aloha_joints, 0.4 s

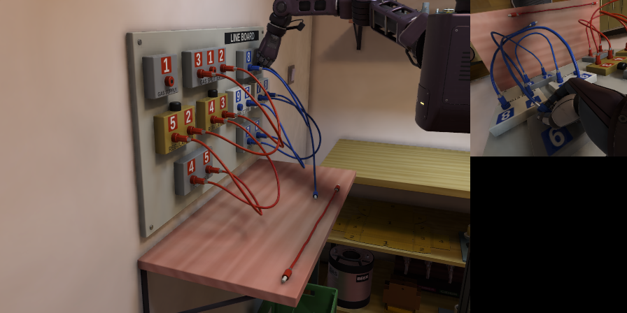R joints -51 121 39 55 114 -67 -118, 534 -553 398, 42 -65 -63, 4 71 -70, 5, tips 15 27 105, 13 52 106, 5 38 52, -8 37 47, -18 35 43. Torso joints 876. Base. Camera 298 962 547, 21 -93 -30, -98 -22 0
[-0.887, 2.111, 0.685, 0.963, 1.984, -1.166, -2.054, 0.06, 0.015, 0.027, 0.105, 0.013, 0.052, 0.106, 0.005, 0.038, 0.052, -0.008, 0.037, 0.047, -0.018, 0.035, 0.043, 0.876, 0.000, 0.000, 0.000]

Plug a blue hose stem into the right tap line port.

[-0.799, 2.063, 0.620, 1.076, 1.940, -1.139, -1.985, 0.08, 0.015, 0.026, 0.104, 0.013, 0.053, 0.106, 0.005, 0.038, 0.052, -0.008, 0.037, 0.046, -0.018, 0.034, 0.043, 0.876, 0.000, 0.000, 0.000]
